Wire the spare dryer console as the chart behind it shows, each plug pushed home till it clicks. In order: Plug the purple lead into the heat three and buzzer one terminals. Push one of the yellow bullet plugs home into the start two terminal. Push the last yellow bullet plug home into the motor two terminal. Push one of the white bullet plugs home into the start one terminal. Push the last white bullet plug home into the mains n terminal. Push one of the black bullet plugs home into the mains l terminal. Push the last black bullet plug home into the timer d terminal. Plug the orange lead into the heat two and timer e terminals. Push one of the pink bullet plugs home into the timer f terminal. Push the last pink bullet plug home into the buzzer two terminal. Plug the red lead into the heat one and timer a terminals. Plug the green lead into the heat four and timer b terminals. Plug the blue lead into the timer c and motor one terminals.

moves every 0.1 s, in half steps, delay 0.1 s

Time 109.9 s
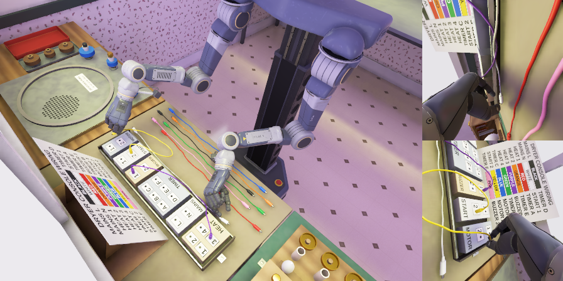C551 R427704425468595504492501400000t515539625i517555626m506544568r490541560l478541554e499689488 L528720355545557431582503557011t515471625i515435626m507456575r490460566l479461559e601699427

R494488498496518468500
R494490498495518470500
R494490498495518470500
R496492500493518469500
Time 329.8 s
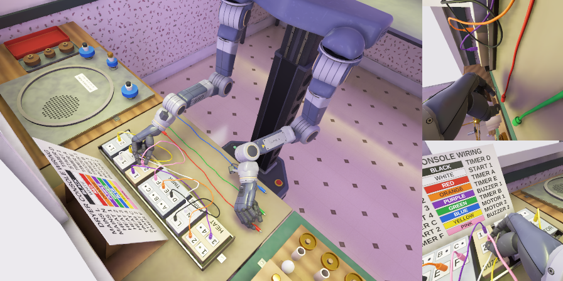C551 R453711395504570429400501495000t517536624i516557625m507545563r489543556l478542551e524697493 L555720345559557443568503573010t515471624i515435625m507457574r490460566l479461559e608699435

hold
R504512501t499515494i503484494m500500501r500500501
R504508501t498507497i501493497m500501503l501499503
R502504501t498497499i500502499m500499508r500499505l501498507
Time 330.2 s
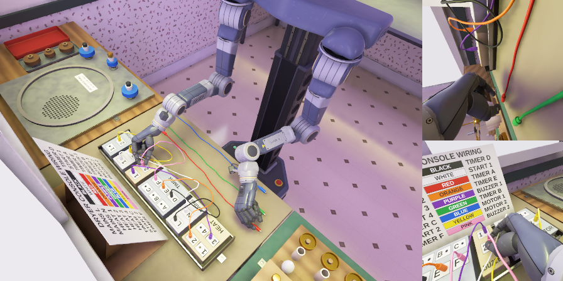C551 R453711395504570429400501495000t518537624i516557625m507545563r490543556l478542551e524697493 L555720345559557443568503573010t515471624i515435625m507457574r490460566l479461559e608699435

R502502501t498494500i499506500r500498505l500498505
R502498501503500499500t497494500i499506500l500499503
R502490501504500500500t498495501i499505501r500500502l500500502
R502484501508500501500t499498500i499502500m499500502r500500502
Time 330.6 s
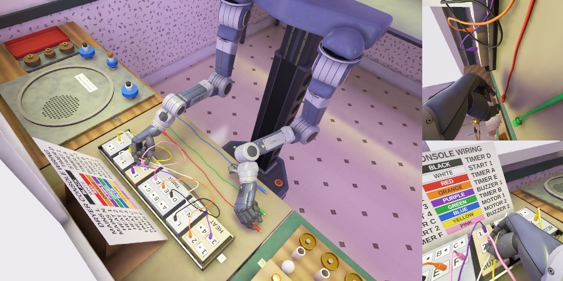C551 R454711395504572430400502495006t516532624i515562625m507544570r490541561l478539557e523697493 L555720345559557443568503573010t515471624i515435625m507457574r490460566l479461559e608700435

R500482500513500501500
R501480498513500501500t500501500i500499500m500500502r500500502l501500501 L501500503
R501482498513500501500m500500503r500500502l501500501
R500486500508500501500m500500503
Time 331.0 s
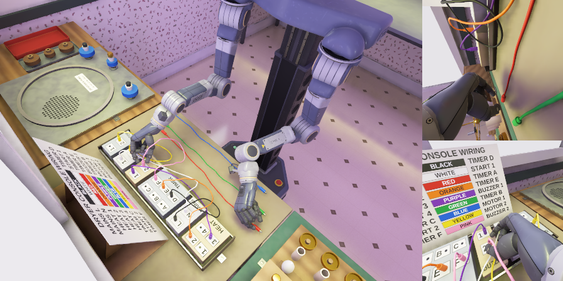C551 R454708395504577436400502496009t515530624i515564625m506544572r490541563l478540558e522696489 L555720345559557443568503573010t515471624i515435625m507457574r490460566l479461559e608700435

R502492501504500500500m500500503
Rr500499501
hold
hold
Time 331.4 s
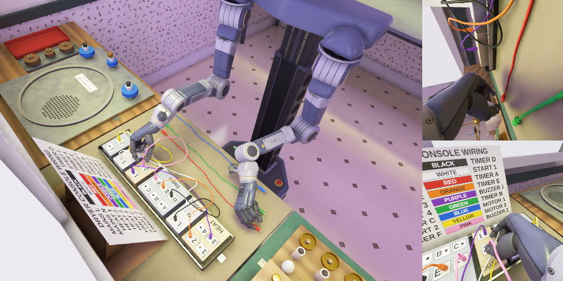C551 R454706395504580440400502496008t515530624i515563626m506543575r490541565l479539559e520695487 L555720345559557443568503573010t515471624i515435625m507457574r490460566l479461559e608700435

Rr500500501
Rr500500501
Rt501505500i501495500m500500499
R503502503
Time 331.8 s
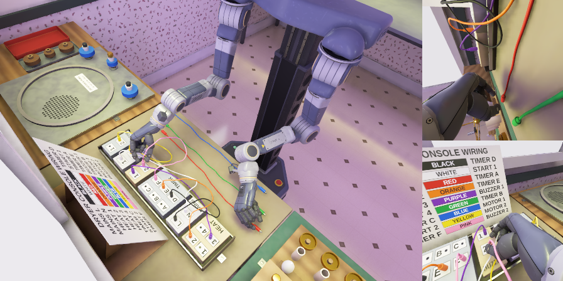C551 R454706395504580440400502496008t515530624i515563626m506543575r490541566l479539559e520695487 L555720345559557443568503573010t515471624i515435625m507457574r490460566l479461559e608700435

Ri500494500
Rt500504500i500494500
Rt500504500i501495500
R502500501t500504500i501494500
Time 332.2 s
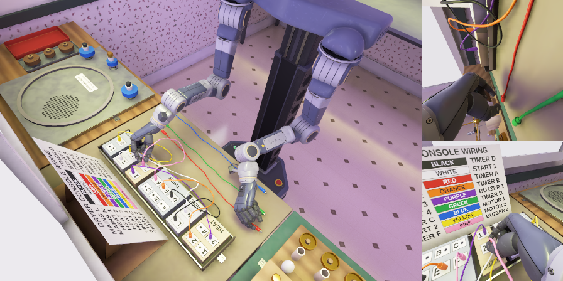C551 R454707395504580440400502496000t515536624i516556626m506543575r490540566l479540559e521696487 L555720345559557443568503573010t515471624i515435625m507457574r490460566l479461559e608700435

Rt500503499i501495499
Rt500508498i501490497m500500498r500500498l500500499
Rt501512496i502487495m500500497r500500497l500500497
Rt501513496i502486495m500500497
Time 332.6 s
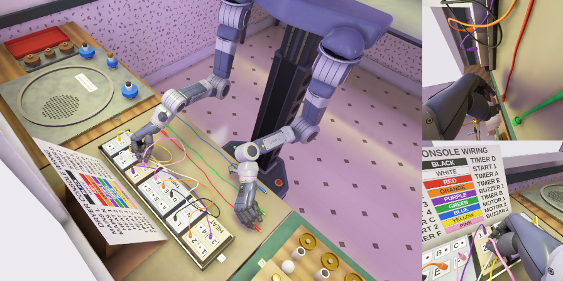C551 R454707395504580440400502496000t515537625i516554626m506543574r490540565l479540559e521696487 L555720345559557443568503573010t515471624i515435625m507457574r490460566l479461559e608699435

Rt501513496m500500497r500500497
Rm500500497r500500497l501501498
Rm500500497l501501498
R499502502m500500497r500500497l501501498
R497504503
R496506505m500500497r500501497l500500498
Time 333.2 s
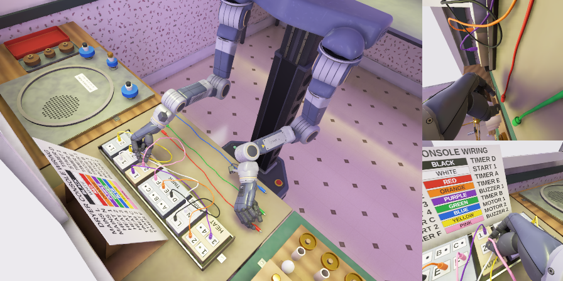C551 R454707395504580440400502496000t515537625i516553626m507544568r490540561l479541555e521696487 L555720345559557443568503573010t515471624i515435625m507457574r490460566l479461559e608699435

R499512504
R501518503m500500497r500501497l500500498
R503524503
R504528506
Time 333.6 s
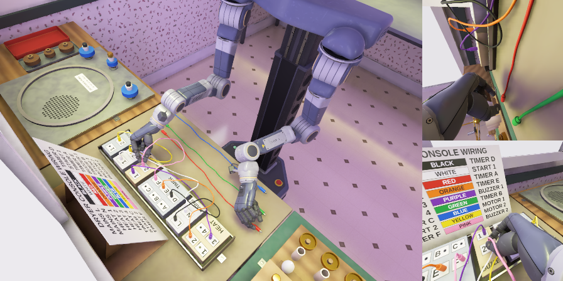C551 R453707395503579439400501496000t516537625i516553626m507544565r490541558l479541553e521696488 L555720345559557443568503573010t515471624i515435625m507457574r490460566l479461559e608699435

R504532506t499509497i502491497m500501499r500502499l500501499
R505534504m500501500r500501501l500500501
Rm500501502
hold
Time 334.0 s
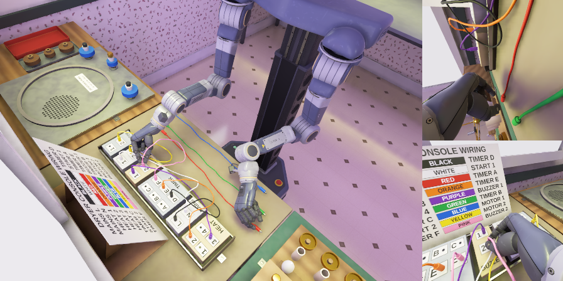C551 R453709396503579438400501496000t518537625i517553626m507544564r490542556l478541551e521696489 L555720345559557443568503573010t515471624i515435625m507457574r490460566l479461559e608699435

Rm500500502r500499502l501500502
hold
R504522501t498508497i501492497m500499501
R504512501503500499500t498503499i500499499m500499503r500500502l500500502
R501506503t497496500i498508500m500500506r500499505l501498503
R501502503500500500500t497493500i497511500m500500506l500499503
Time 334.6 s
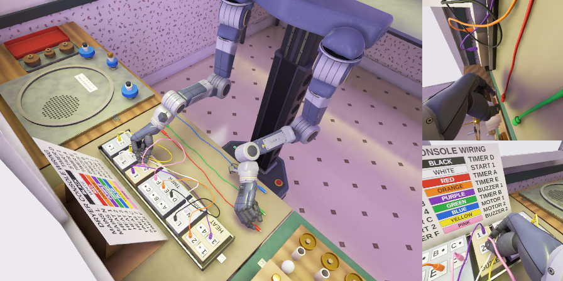C551 R453709396503579438400501496000t518536625i518553626m507544567r490541560l479541554e521696489 L555720345559557443568503573010t515471624i515435625m507457574r490460566l479461559e608700435

R501500503t497492500i498512500m500500505r499500503
Rt498494499i499507499r500500502l500500502
R501492503t499498500r500500502
R500490506r500500502l500500502
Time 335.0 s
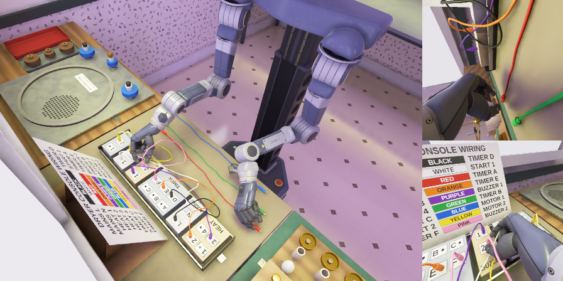C551 R453709396503579438400501496010t515529624i515565625m507544574r490541564l479540558e522696489 L555720345559557443568503573010t515471624i515435625m507457574r490460566l479461559e608700435

R496486511i500500501r500500502l500500501
R493478519t501501500
R492472525i500499500
R491470529
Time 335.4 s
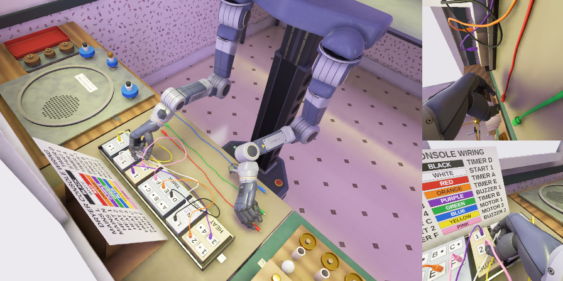C551 R452706398503579438400501496011t514529625i515566626m507544574r490540566l479539559e521696489 L555720345559557443568503573010t515471624i515435625m507457574r490460566l479461559e608700435

R491468529
R491470529502498501500r500500499
R488472530506496500500
R488472530516492502500
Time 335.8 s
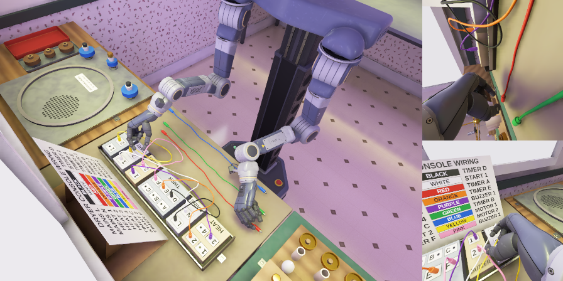C551 R450699404503579439400500496010t515529624i516564625m507544574r490540567l479539559e521696490 L555720345559557443568503573010t515471624i515435625m507457574r490460566l479461559e608700435

R492472531525488503500
R498476532531486504500
R504486534535484505500
R510492534534484507500
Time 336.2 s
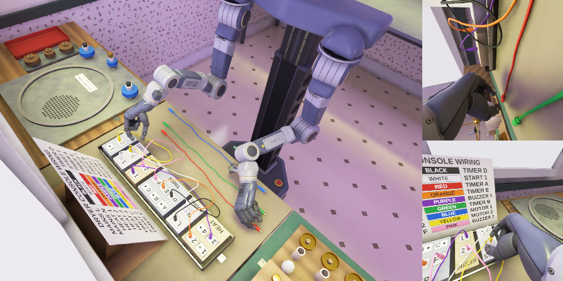C551 R448694411506588454401500487010t515529624i516564625m507544574r490540566l479539559e516694486 L555720345559557443568503573010t515471624i515435625m507457574r490460566l479461559e608700435

R514498534534484507500
R519502533534484507500
R522506532531486508500
R524508531530486510500
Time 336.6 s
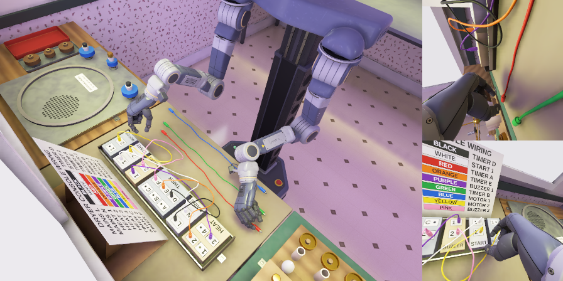C551 R451694420505598479403500475010t515529624i516564625m507544574r490540566l479539559e513693484 L555720345559557443568503573010t515471624i515435625m507457574r490460566l479461559e608700435

R525510529532484511500
R526512528532484513500
R527514528531484515500
R527514528531484515500
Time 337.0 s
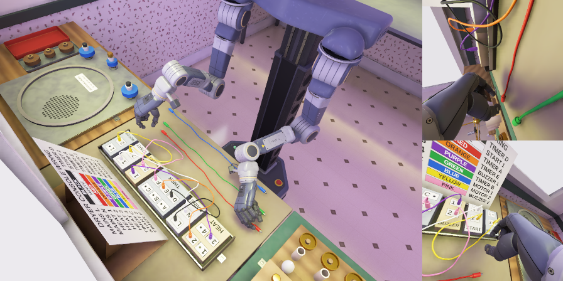C551 R456696427497600503407499464010t515529624i516564625m507544574r490540566l479539559e515694486 L555720345559557443568503573010t515471624i515435625m507457574r490460566l479461559e608700435

R526514528531486515500
R526518528530486516500
R526522528528484516500
R524526525528484516500
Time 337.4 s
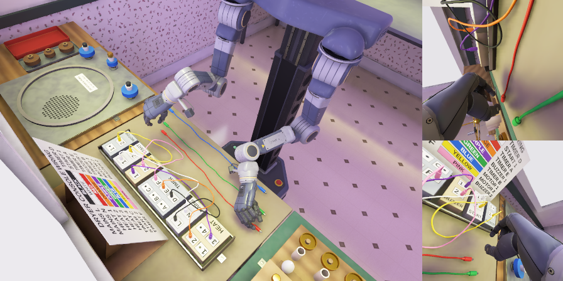C551 R461700434484595526412498453010t515529624i516564625m507544574r490540566l479539559e518696491 L555720345559557443568503573010t515471624i515435625m507457574r490460566l479461559e608700435

R522530522529486518500
R520534519529486520500
R517538516526486521500
R514540512526486521500
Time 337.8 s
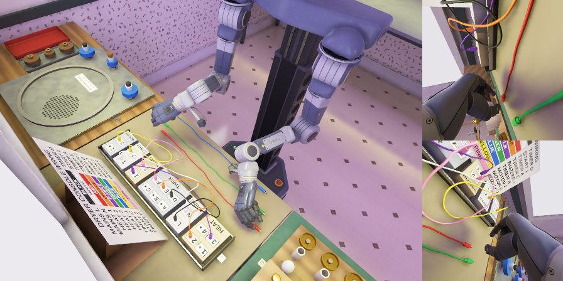C551 R465706439467584543419498442010t515529624i516564625m507544574r490540566l479539559e523698499 L555720345559557443568503573010t515471624i515435625m507457574r490460566l479461559e608700435

R514542508526484521500
R511540504523484522500
R509536506522488522500
R507530505517490517500
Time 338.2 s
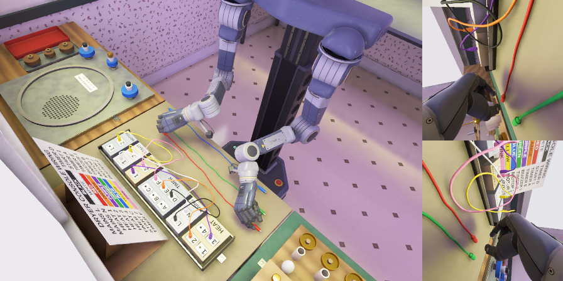C551 R467715441448567553426497432010t515529624i516564625m507544574r490540566l479539559e528699506 L555720345559557443568503573010t515471624i515435625m507457574r490460566l479461559e608700435

R504522501511492511500
R503514503
R501506503
hold
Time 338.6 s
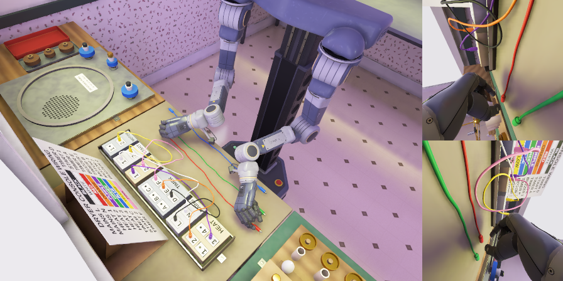C551 R468719442440557556431497428010t515529624i516564625m507544574r490540566l479539559e529700509 L555720345559557443568503573010t515471624i515435625m507457574r490460566l479461559e608700435

hold
hold
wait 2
R502510501499502502500 L502510501
R502520501499504502500 L502522501
